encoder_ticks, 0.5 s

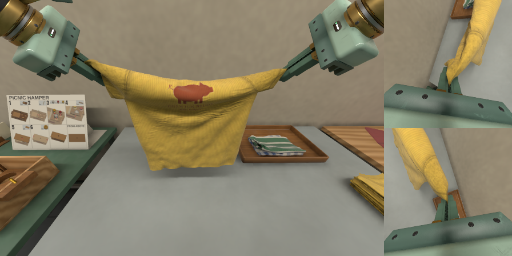R joints 115 52 -54 108 130 -117 6, 517 -224 1240, 60 30 -74, 79 -9 60, 3. L joints 103 46 -38 109 133 -131 16, 514 215 1230, 58 -33 -75, -81 -11 -57, 3. Torso joints 255. Base. Head 0 34. Camera 190 0 1307, 82 0 -57, 0 -100 0
3357,2643,1430,3272,3531,714,2117,3,3220,2571,1610,3285,3565,559,2235,3,255,0,0,2048,2048,2439

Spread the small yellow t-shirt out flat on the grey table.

3349,2648,1432,3270,3534,725,2122,2,3226,2569,1608,3285,3558,555,2233,1,255,0,0,2048,2048,2440
